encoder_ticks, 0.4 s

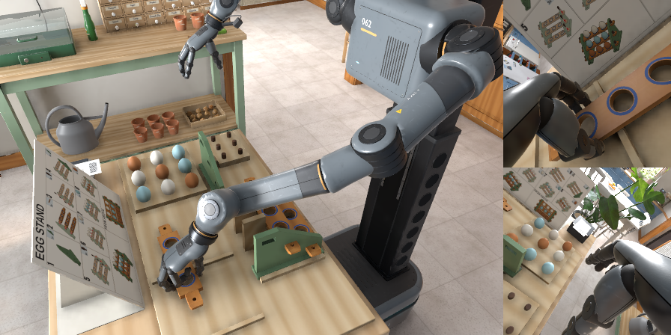R joints 6 138 -41 118 -28 13 154, 470 -415 288, 0 0 -100, 100 0 0, 96, tips 17 -13 122, 29 106 123, 6 107 125, -18 107 121. L joints 63 23 -84 45 46 -40 57, 755 128 39, -2 7 -100, -100 2 2, 50, tips 17 -13 124, 27 -80 125, 6 -80 125, -13 -40 64. Torso joints 740. Base. Camera 840 681 812, -34 -69 -63, -89 45 -2
2117,3619,1583,3388,1724,2191,3797,96,17,-13,122,29,106,123,6,107,125,-18,107,121,2766,2306,1096,2562,2572,1594,2695,50,17,-13,124,27,-80,125,6,-80,125,-13,-40,64,740,0,0,2048

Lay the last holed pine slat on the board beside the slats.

2120,3619,1581,3389,1724,2191,3796,96,17,-13,122,29,106,124,6,107,125,-18,107,121,2789,2429,1138,2785,2551,1488,2739,35,20,-48,115,26,-61,122,6,-60,119,-13,-40,59,740,0,0,2048
